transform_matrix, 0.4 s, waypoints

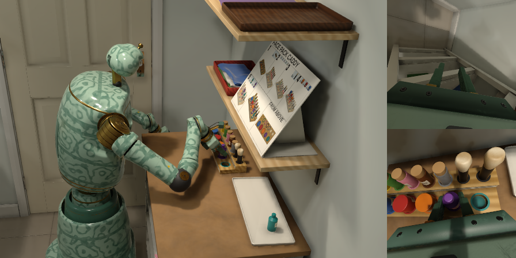R 609 -64 834, 66 12 -74, 16 -99 -2, 33. L 410 333 622, 56 0 -83, 83 0 56, 35. Base. Camera 154 -1751 1896, 16 86 -48, 99 -16 4
right matrix: 0.733 0.159 0.661 0.609 0.102 -0.987 0.125 -0.064 0.672 -0.024 -0.740 0.834; gripper: 0.033
left matrix: -0.002 0.825 0.565 0.410 1.000 0.000 0.004 0.333 0.003 0.565 -0.825 0.622; gripper: 0.035
base: 0.000 0.000 0.000

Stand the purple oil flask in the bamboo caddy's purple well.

right matrix: 0.733 0.160 0.661 0.609 0.102 -0.987 0.125 -0.064 0.673 -0.024 -0.740 0.829; gripper: 0.000
